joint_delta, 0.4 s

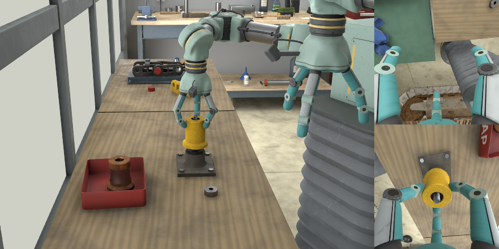R joints 99 71 -97 121 -122 110 -102, 392 -364 992, -1 0 -100, 44 -90 0, 50, tips 0 -35 146, 31 17 146, -26 15 145. L joints 115 36 -86 109 -109 125 -59, 422 151 1173, 0 0 -100, 0 -100 0, 142, tips 0 82 147, 71 -41 147, -71 -41 147. Torso joints 387. Base. Camera 1002 746 1448, -44 -83 -34, -89 46 0

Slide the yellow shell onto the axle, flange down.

R485501499502496483509485t500533485i462473473m532481481 L500501500501500500501500 B500500500
